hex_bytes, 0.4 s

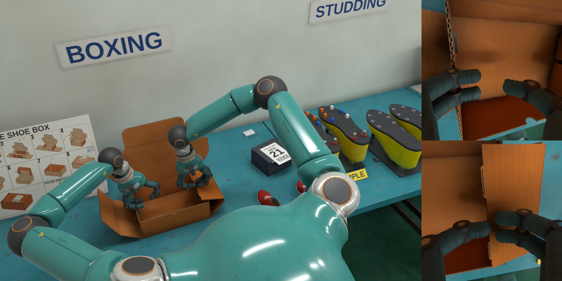R -99 861 907, 14 98 10, 94 -16 31, 4, tips 0 -10 126, 12 12 128, -12 11 128. L -263 871 856, 28 94 18, 90 -32 29, 24, tips 0 21 129, 12 -20 131, -12 -20 131. Base. Camera 949, -3 59 80, 100 6 0

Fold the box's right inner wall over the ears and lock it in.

7F58038B17F88027F4FFF8008407F28007C17F48007C17F2800800800800800800CB580080080080080080080080C7F3800800800
